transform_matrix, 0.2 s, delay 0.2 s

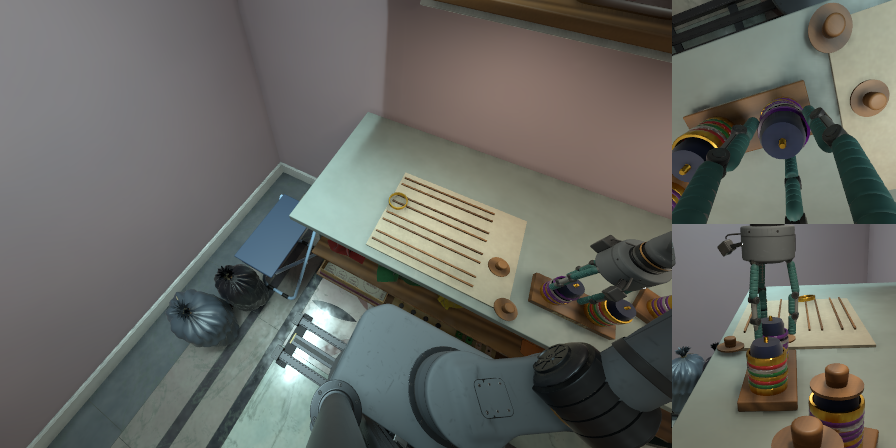R 480 -271 91, -1 0 -100, -43 90 1, 67. Base. Camera -2 201 788, 43 24 -87, 49 -87 0
matrix: -0.903 -0.430 -0.014 0.480 -0.430 0.903 0.000 -0.271 0.012 0.006 -1.000 0.091; gripper: 0.067
base: 0.000 0.000 0.000

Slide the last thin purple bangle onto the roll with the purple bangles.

matrix: -0.903 -0.430 -0.008 0.480 -0.430 0.903 -0.001 -0.272 0.008 0.003 -1.000 0.081; gripper: 0.063
